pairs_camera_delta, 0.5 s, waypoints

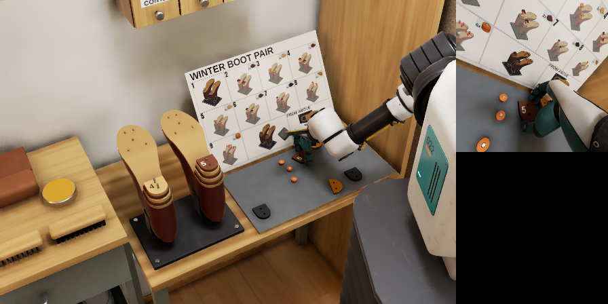R 217 7 1670, 5 73 68, -21 -66 73, 47, tips 15 16 124, 24 78 125, 6 78 125, -10 41 61, -21 40 55. Base. Camera 1912, -4 -73 -68

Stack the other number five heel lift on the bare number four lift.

position x=-1 y=-11 z=-10 rotation rx=+0.2 ry=+0.1 rz=+0.1 grip=-17 thumb thumb_x=+1 thumb_y=+4 thumb_z=+0 index index_x=+0 index_y=-3 index_z=+0 middle middle_x=+0 middle_y=-2 middle_z=+0 ring ring_x=+0 ring_y=+0 ring_z=+0 little little_x=+0 little_y=+0 little_z=+0 | base forward=+0 left=+0 turn_left=+0.0
